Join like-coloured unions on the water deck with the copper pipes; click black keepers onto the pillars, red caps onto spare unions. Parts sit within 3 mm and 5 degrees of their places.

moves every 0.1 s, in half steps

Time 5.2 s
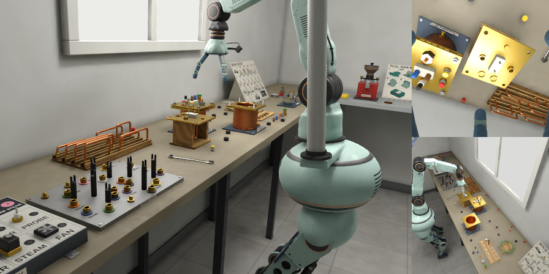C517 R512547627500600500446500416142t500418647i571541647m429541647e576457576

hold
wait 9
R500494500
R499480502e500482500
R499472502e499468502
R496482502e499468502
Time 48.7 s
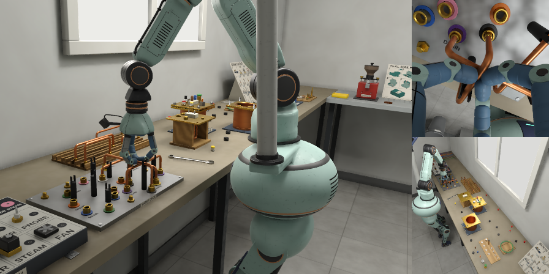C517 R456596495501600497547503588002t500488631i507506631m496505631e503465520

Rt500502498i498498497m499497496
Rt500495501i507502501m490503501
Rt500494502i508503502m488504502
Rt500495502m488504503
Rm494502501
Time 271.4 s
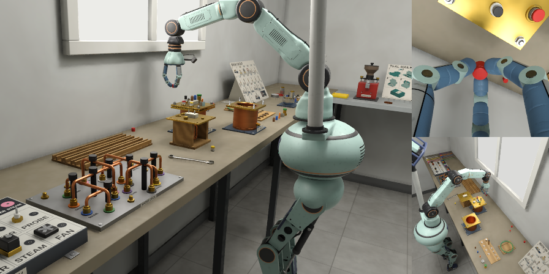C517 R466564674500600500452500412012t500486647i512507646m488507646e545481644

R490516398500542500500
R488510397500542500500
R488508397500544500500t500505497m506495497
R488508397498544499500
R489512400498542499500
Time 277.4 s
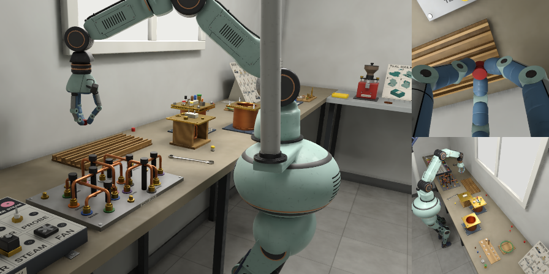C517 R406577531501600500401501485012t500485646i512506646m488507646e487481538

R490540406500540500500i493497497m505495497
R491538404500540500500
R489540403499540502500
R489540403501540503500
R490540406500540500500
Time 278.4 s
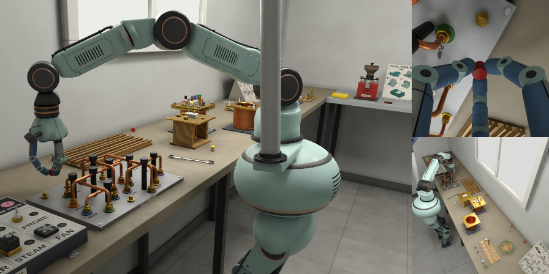C517 R401598481501600501417500555012t500485646i512507646m488507646e476505510

R492532427499530502500
R496530453500520500500
R496526478500510500500
R497516493
hold
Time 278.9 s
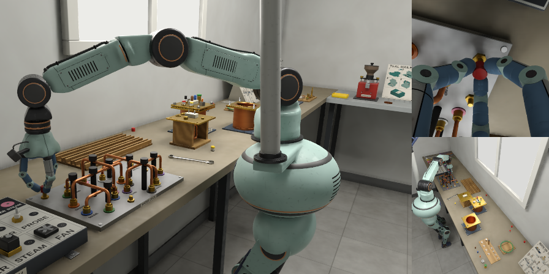C517 R400605470501600501427500568013t500485646i512506646m488507646e474516503

hold
hold
Ri493497497m505495497
hold
R502500501
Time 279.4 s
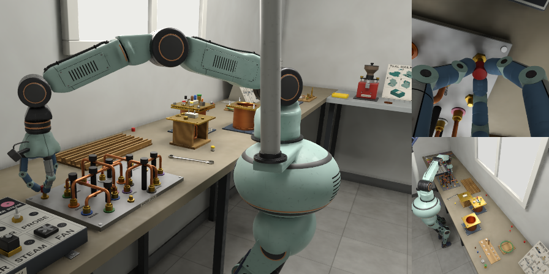C517 R400605470501600501427500568012t500485646i512507646m488507646e475516503

hold
hold
hold
R499502502499500502500
R499504502
R499508502
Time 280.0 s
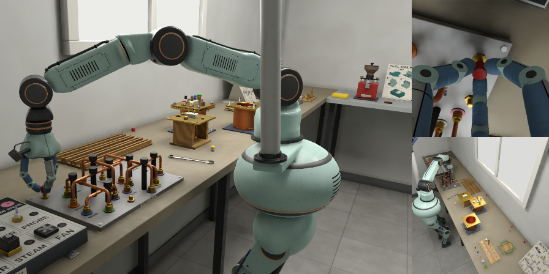C517 R400606470500600500427500568012t500485646i512507646m488507646e475515504

R500512500i495496497m507497497
R500514500
R500516500
hold
hold
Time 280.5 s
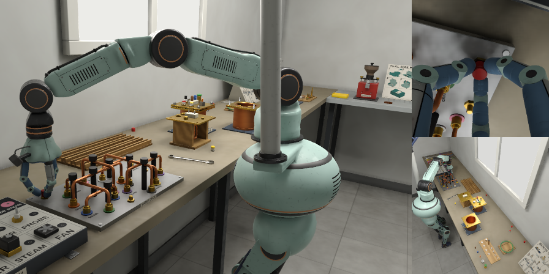C517 R400608470500600500427500568012t500485646i513506646m488507646e474517504

Rt500504499i495498498m504497498
Rt500501499i498499499m501499499
Rt500499500i501501500m499501500
Rt500497500i503502500m497502500
Rt500497500
R500502500
R500498500i502501500m498501500
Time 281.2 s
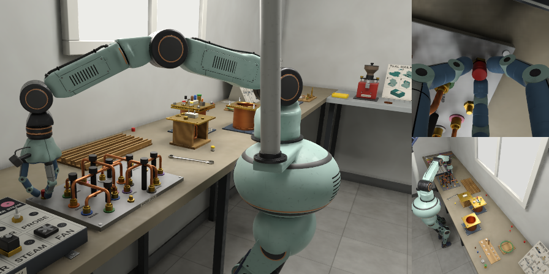C517 R400609470500600500427500568019t500481646i515508646m485509646e474517504

R500490500i501501500m498501500
R501480498
R501476498i501501500
R501480498
R501488498
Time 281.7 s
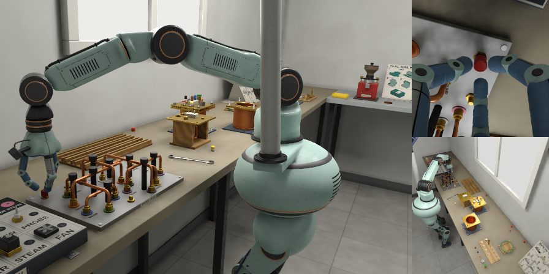C517 R400604470500600500427500568022t500481646i517509646m484510646e475514504

Rt500499500
hold
hold
Rt500504500i496499500m503498500
hold
Rt500504500i496498500
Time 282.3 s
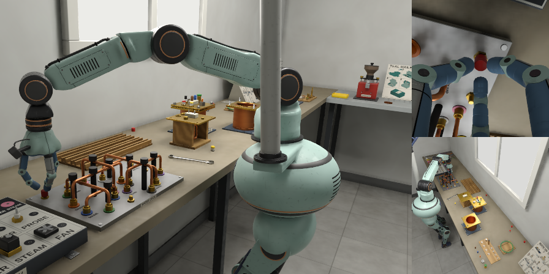C517 R400604470500600500427500568017t500484646i514509646m486509646e475514504

Rt500504500i497498500m503498500
Rt500504500i497498500m503498500
Rt500504500i497498500m503498500
Rt500504500i496498500m504498500
Rt500504500i496498500m504498500
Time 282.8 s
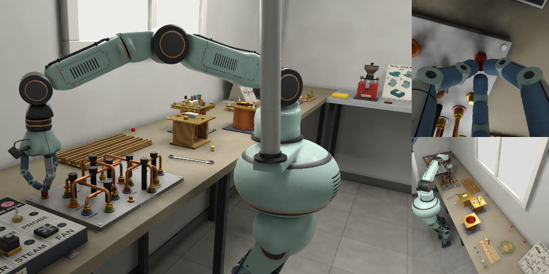C517 R400604470500600500427500568006t500490646i510506646m490506646e475514504

Rt500504500i496498500m504498500
Rt500504500i496498500m504497500
Rt500504500i496497500m504497500
Rt500501500i499499500m501499500
R500504500t500504498i495496497m505497497
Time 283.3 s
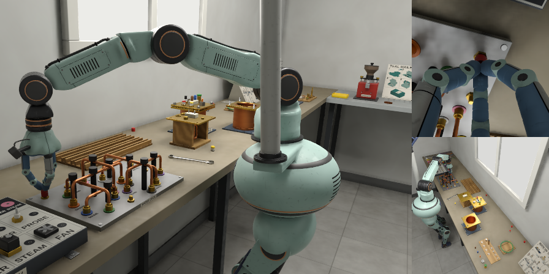C517 R400604470500600500427500568000t500492647i507504648m493504648e475514504

R500510500t500505498i494496497m506496497
R500516500t500505498
R500522500
R500532500i495497497
R502540501t500508496i492496495m508496495
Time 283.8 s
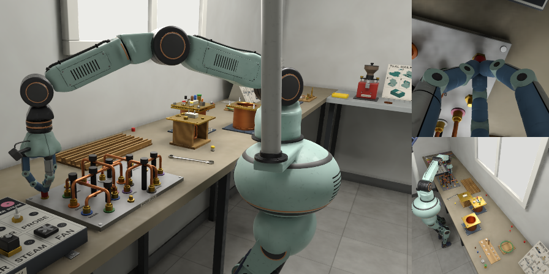C517 R400605470499600500427499568000t500492648i506503646m494503646e475515504

R502544501i491496495m509496495
Rt500509495i490495495m510495495
R500536500t500510495i489494495m511494495
R500520500t500511495i488494494m512494494
R500506500t500512494i487493493m513493493
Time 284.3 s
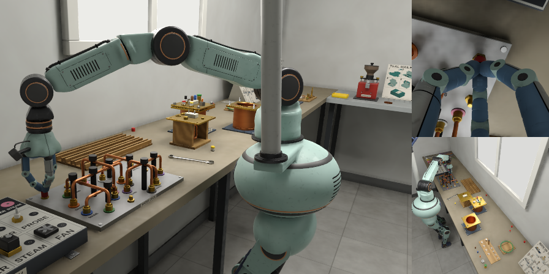C517 R400605470499600500427500568000t500492647i506503646m494503646e475515504

R502494501i486492492m514493492
R502488501t500513493i485492491m515492491
R500488500i486492491m514492491
Ri485491490m515492490
Rt500513492i484491489m516491489
Rt500514492i483490488m517490488
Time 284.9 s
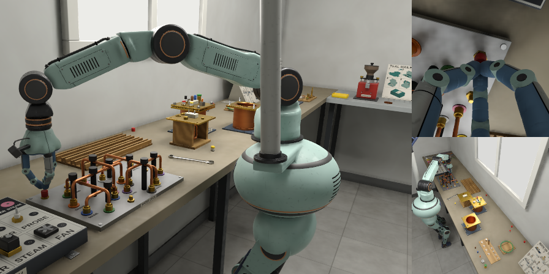C517 R400603470500600500427500568000t500494647i506503647m494503646e475514504

R501494506t500511493i486492490m514492490
R501486516t500500497i497498495m503498495
R504480537501498503500t500488499i510505499m490505499
R511480566t500484501i514508501m486508501
R515480588502496504500
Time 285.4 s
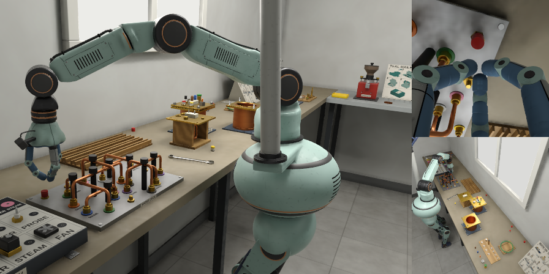C517 R401599478498600500426499568013t500484646i512507645m488507645e477505509

R515482601502496504500t500493501
R516484606503496502500
R516486606503496502500i501501500
R517490609505494503500
R517496609504494505500
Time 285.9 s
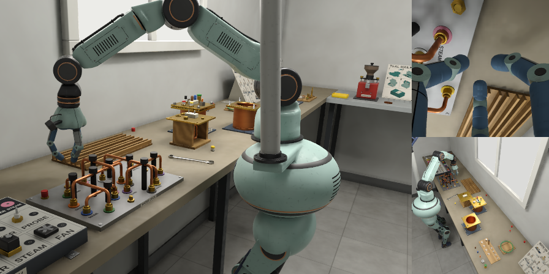C517 R405595507494600503423494564030t500477647i520511647m480511647e482490524

R515500608502496504500
R515502608503496502500
R515502608505496503500
R518504607504496505500
R518504607504496505500
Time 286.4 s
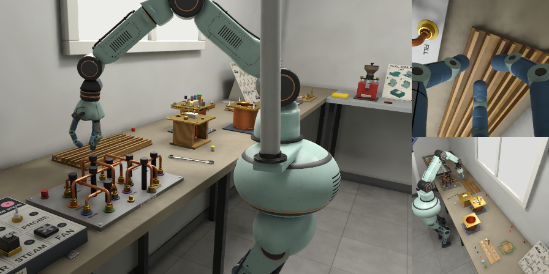C517 R409596534490599505421489561030t500477647i520511647m480511647e486482538

R515504608505496503500
R514504607503496502500
R516506606503496502500
R517504609504496505500
R516504606504496505500
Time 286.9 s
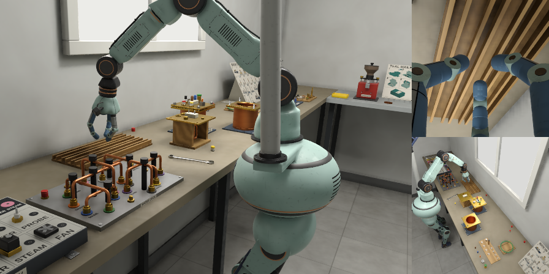C517 R414597567486599507419484557030t500477647i520511647m480511647e489480552

R515504608505496503500
R515506608505496503500
R515506608504496505500
R517504609504496505500
R517504609505496503500
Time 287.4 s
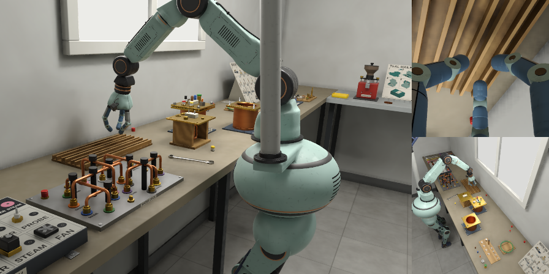C517 R418598597481598510418479553030t500477647i520511647m480511647e492482565

R516506606505496503500
R516506606505496503500
R515504608505496503500
R515504608504496505500
R515504608504496505500
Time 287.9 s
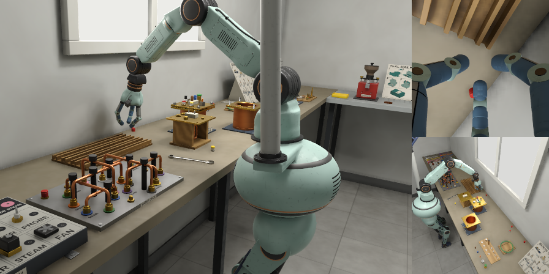C517 R422599624478597512417475549030t500477647i520511647m480511647e494488579

R516506606505496503500
R516506596505496503500
R513506577
R507510546503498502500
R502512521
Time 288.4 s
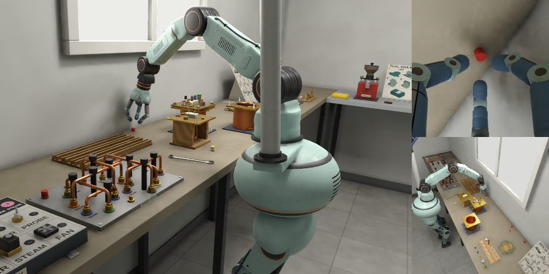C517 R426601650475596514416471545030t500477647i520511647m480511647e497496591

R500506507
R499500502500500500500
R500500500
hold
hold
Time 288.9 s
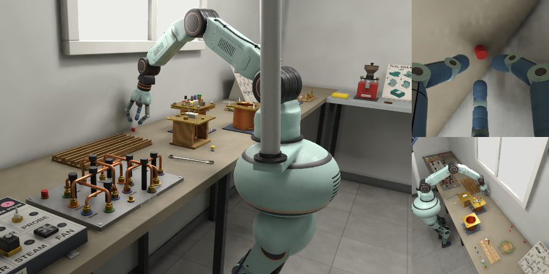C517 R426602651475596514416471545030t500477647i520511647m480511647e496497591

R491512503
R482526505499500502500
R485534504
R493532503
R497526501500500500500
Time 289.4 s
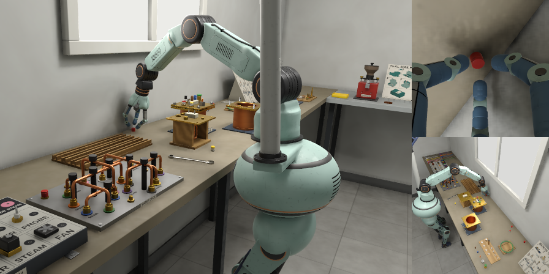C517 R424608652474596514416471545030t500477647i520511647m480511647e494503593

R500520500
hold
R500504500
hold
R500500500
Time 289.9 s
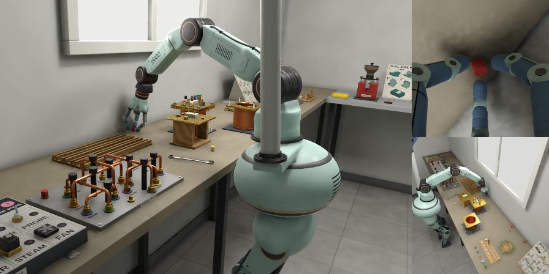C517 R423611652474596514416471545030t500477647i520511647m480511647e493505593

Rt500505500i495497500m505498500
hold
Rt500506500m505497500
Rt500504499i496498498m505497498
R501500498498500499500t500501500i499499500m501499500
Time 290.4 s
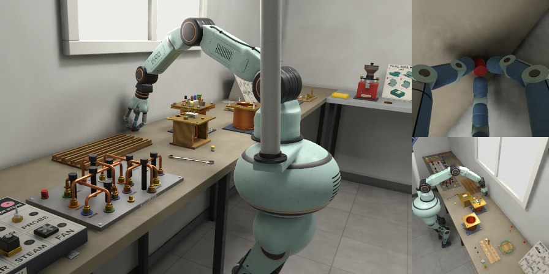C517 R423611652474596514416471545016t500484646i514508646m486508646e494505593

R505502496496500495500
R512504494494500488500
R517504490491500484500
R521502488489500480500
R522502489489500478500
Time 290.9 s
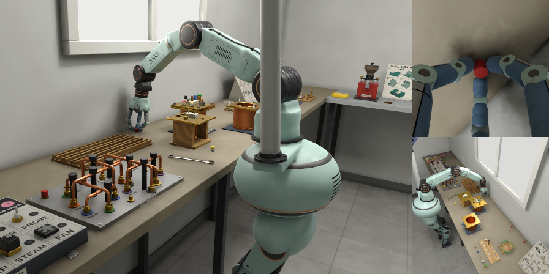C517 R427612649485599507413483547018t500483647i515508647m485508647e493507594

R522504489490500479500
R518502491491500482500
R513502492492500487500
R508502496496500492500
hold
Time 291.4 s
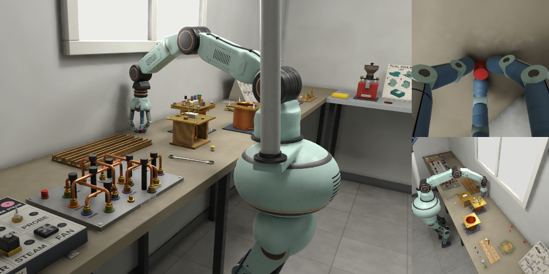C517 R432612647500600500412500547018t500483647i515508647m485508647e491512595

hold
hold
hold
Rt500501500i498499500m502499500
Rt500502499i497499499m503498499
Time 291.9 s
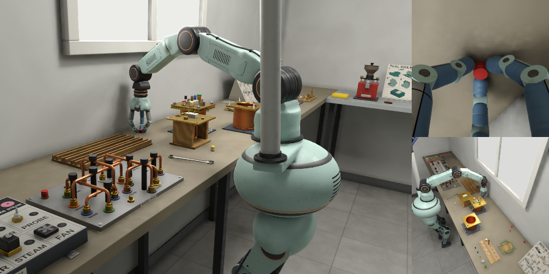C517 R432612647500600500412500547016t500484647i514508647m486508647e491513595

Rt500506497i493496496m507496496
Rt500502500i497499499m503499499
Rt500504498i494497497m506497497
Rt500505498i493496497m507496497
hold
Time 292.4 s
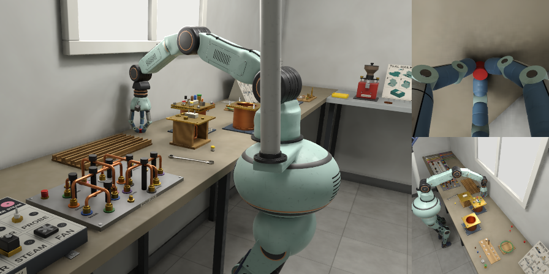C517 R432612647500600500412500547013t500486646i512507646m488507646e491513595

hold
hold
R501496498
R501490498
R498474496
R497456491
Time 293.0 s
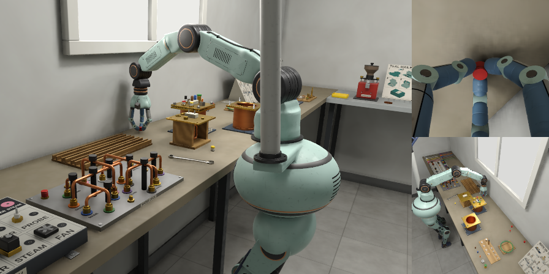C517 R432610646500600500412500547013t500485646i512507646m488507646e491511594

R496456468500502500500
R492470438498504499500
R488484416498506499500
R485490399500506500500
R485494392500506500500
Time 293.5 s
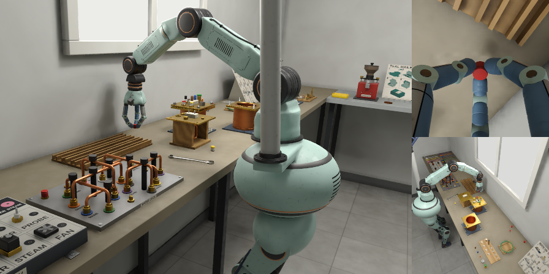C517 R429602625500600500414500551013t500485646i512507646m488507646e491497584

R485494392500506500500
R484492394500506500500
R484492394498508499500
R482492393498508499500
R484490394500506500500
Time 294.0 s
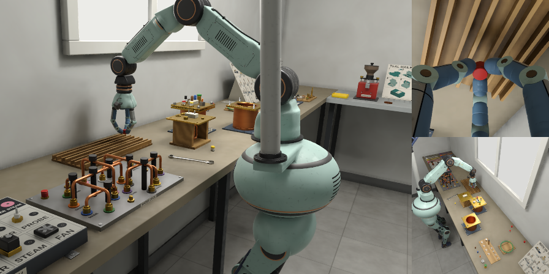C517 R424600596500600500418500557012t500485646i512507646m488507646e489488569

R485488392500506500500
R484488394498506499500
R484486394498506499500
R485486392500508500500
R484486394500508500500
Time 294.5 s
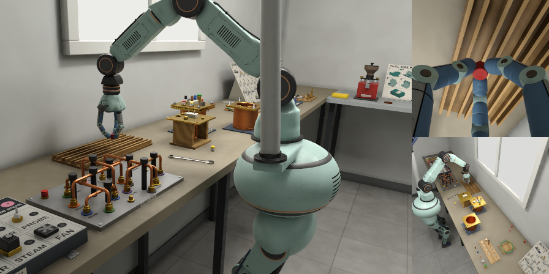C517 R420597566500600501422499562012t500485646i512507646m488507646e488482554

R484488397498506499500
R484486394498506499500
R482486393499506502500
R484484394499506502500
R484482394500506500500
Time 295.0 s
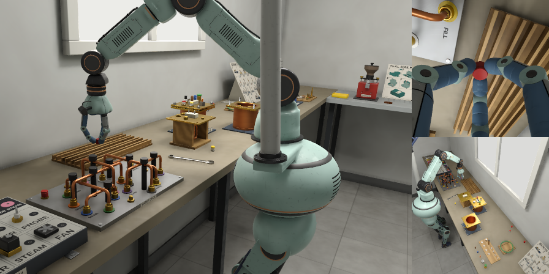C517 R415592537500600501426500567012t500485646i512507646m488507646e487481541

R484484394500508500500
R484486394498508499500
R484490394498506499500
R484494394500506500500
R484502394499506502500
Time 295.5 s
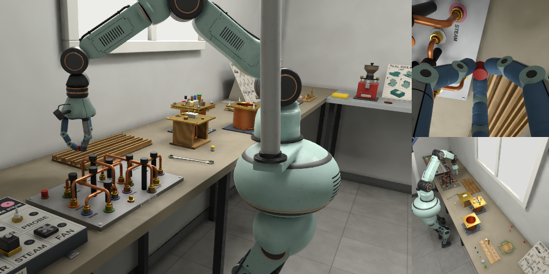C517 R411590507500600501430500572012t500485646i512507646m488507646e485485526

R484508397499506502500
R487526410500506500500
R489550434
R494564459497502501500
R499562484
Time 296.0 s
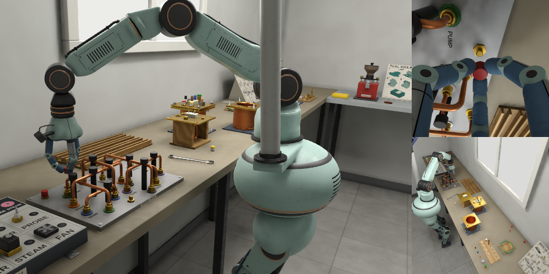C517 R408601489501600501433500574012t500485646i512507646m488507646e480496515

R499542497
R500518500
hold
hold
hold
R500502500
